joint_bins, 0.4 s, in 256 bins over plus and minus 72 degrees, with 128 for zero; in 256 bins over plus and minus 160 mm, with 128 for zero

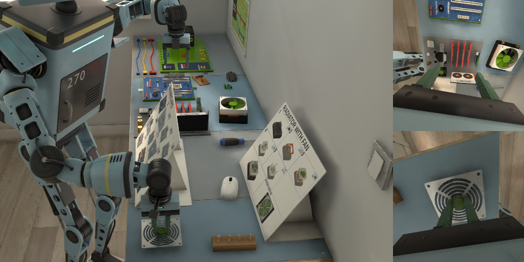R joints 62 28 -47 69 -130 91 -96, 555 -279 43, 1 0 -100, -85 -52 -1, 27. L joints 117 103 -96 141 -88 97 -28, 241 420 264, 0 1 -100, 91 41 1, 82. Torso joints 489. Base. Camera 1070 -1150 1021, -36 77 -53, 90 43 2

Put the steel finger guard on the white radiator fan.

138 132 134 142 134 149 134 22 128 128 128 128 128 128 128 191 128 128 128 128
